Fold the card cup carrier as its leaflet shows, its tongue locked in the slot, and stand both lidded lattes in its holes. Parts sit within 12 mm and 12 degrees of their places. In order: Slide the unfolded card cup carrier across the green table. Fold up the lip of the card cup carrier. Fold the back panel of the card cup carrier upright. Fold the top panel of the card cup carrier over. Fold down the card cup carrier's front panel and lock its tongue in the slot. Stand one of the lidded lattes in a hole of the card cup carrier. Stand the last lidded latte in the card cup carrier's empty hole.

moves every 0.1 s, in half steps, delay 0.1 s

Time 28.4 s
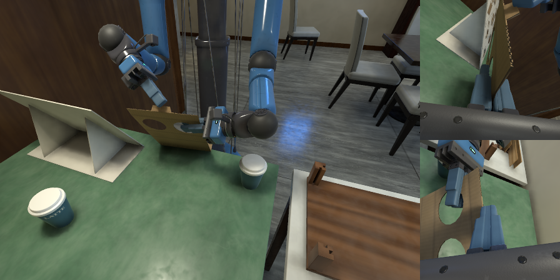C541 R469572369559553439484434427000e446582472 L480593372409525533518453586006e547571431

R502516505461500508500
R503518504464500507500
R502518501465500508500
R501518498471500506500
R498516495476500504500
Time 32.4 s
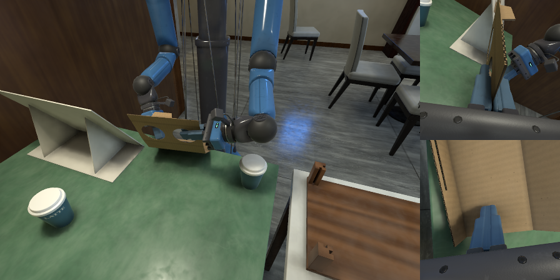C541 R454634395527580447482450415000e451579505 L479598369407526526519474594006e547570431

R498522490 L499536506478502505500
R499520493 L502536510480502504500
R498518495 L501534512482502505500
R497518496 L500530513485500504500
R499516497 L501524512488500503500
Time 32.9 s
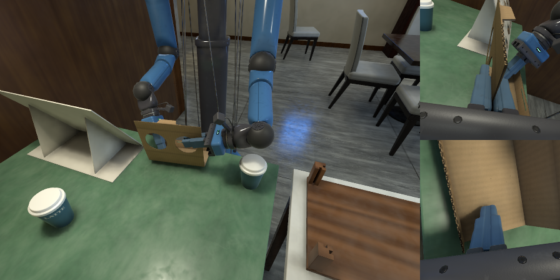C541 R454638393527580447482450415000e451580503 L480608371406527521520494598006e548572434

R499512497 L500516509492502503500
R499510497 L501510507495502502500
L501506507492502503500
L501504507489502504500
L500502509483500503500
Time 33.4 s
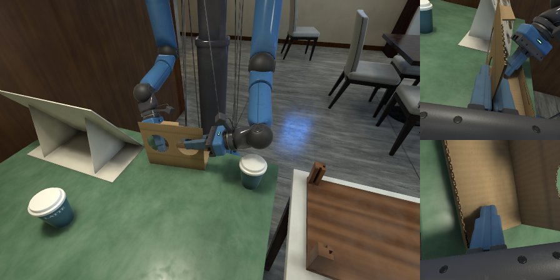C541 R454639393527580447482450415000e451580502 L480612373405527519520504598006e549574438

L500504513474500503500
L501506516471502506500
R500504500 L501508516469502505500
R500488509 L501510516466500506500
R503468521503500499500 L502512519464500505500
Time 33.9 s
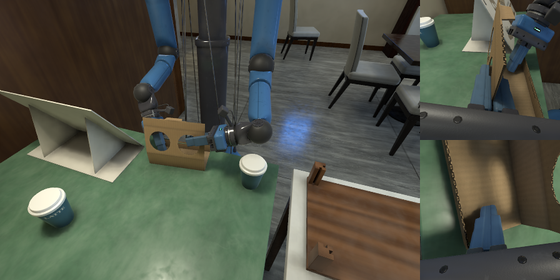C541 R454639393527580446482450416000e451580502 L481612377404526512520529594006e550577445

R514450542505498494500 L503514521464500507500
R526446563507496490500 L503516521461500508500
R542464579511494485500 L502520523452500508500
R560482585514492480500 L504526524444500511500
R576486569514492480500 L503532521439500513500
